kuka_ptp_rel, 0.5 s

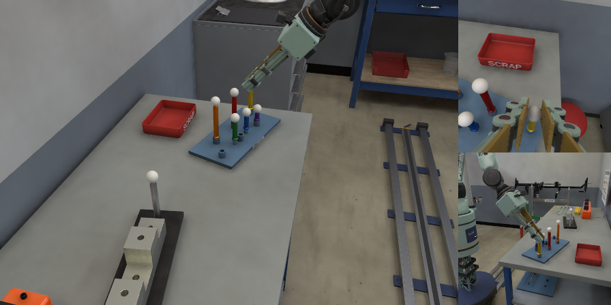R joints 29 35 123 128 22 28, 797 -305 1004, 64 -1 -76, -2 -100 0, 22. Torso joints 143. Camera 583 797 1531, 20 -79 -57, -97 -25 0

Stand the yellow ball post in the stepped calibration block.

PTP_REL {A1 0.32, A2 -5.13, A3 -1.75, A4 -18.73, A5 -2.29, A6 17.66}
GRIP(0.0)
